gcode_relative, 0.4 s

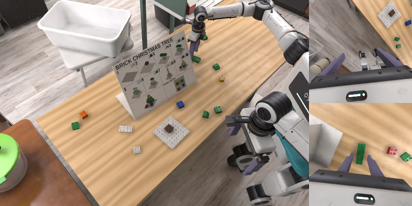R 377 -597 50, 0 0 -100, -62 -78 0, 55. L 420 131 289, 0 0 -100, 0 -100 0, 128. Base. Camera 738 400 1001, -7 -57 -82, -99 13 0

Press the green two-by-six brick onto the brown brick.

T1 G91 G1 X0.9 Y0.9 Z-25.0
